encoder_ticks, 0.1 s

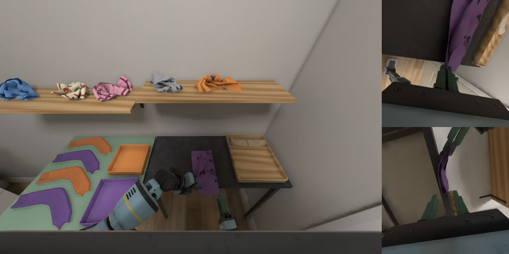R joints -15 -1 -13 81 5 37 -100, 338 -143 -6, 99 14 5, -5 -2 100, 36. L joints 26 15 -46 94 47 -57 53, 385 -37 30, 17 -68 -71, 16 -69 70, 3. Torso joints 507. Base. Head 0 42. Camera 110 0 679, 74 0 -67, 0 -100 0
1880,2036,1902,2966,2107,2468,910,36,2346,2216,1526,3117,2578,1399,2646,3,507,0,0,2048,2049,2526

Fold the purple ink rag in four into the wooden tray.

1893,2025,1900,2956,2104,2463,905,36,2346,2216,1526,3117,2578,1399,2647,4,507,0,0,2048,2049,2526
